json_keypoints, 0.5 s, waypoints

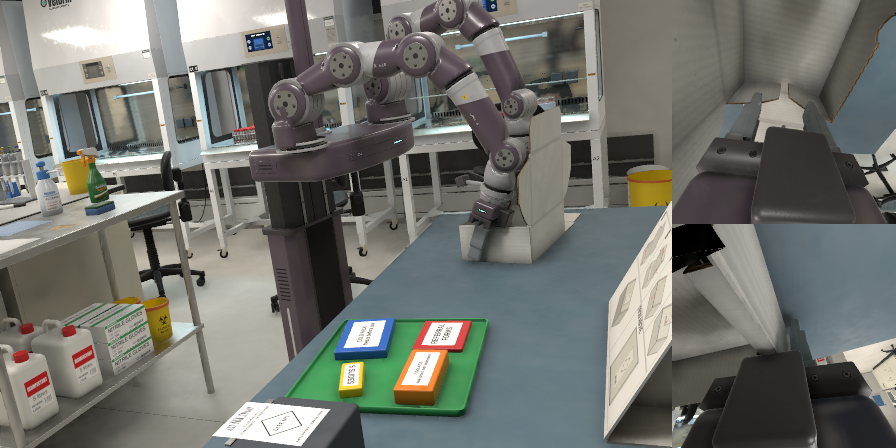R 430 -100 23, -36 -7 -93, 3 -100 7, 20. L 458 122 87, 1 0 -100, -100 -6 -1, 60. Base. Camera 1085 -1358 461, -62 75 -23, 78 60 -14
{"right": {"points": [473.2, -91.0, 134.2, 429.2, -79.8, 21.3, 430.3, -119.8, 24.0]}, "left": {"points": [456.6, 122.5, 206.9, 417.8, 119.6, 86.5, 497.9, 124.7, 87.3]}, "base": [0.0, 0.0, 0.000]}

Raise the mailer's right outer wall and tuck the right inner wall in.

{"right": {"points": [477.7, -93.1, 127.6, 425.2, -78.0, 18.9, 426.5, -118.0, 20.1]}, "left": {"points": [456.0, 122.6, 197.9, 415.2, 120.2, 77.9, 496.9, 125.4, 78.0]}, "base": [0.0, -0.1, 0.000]}
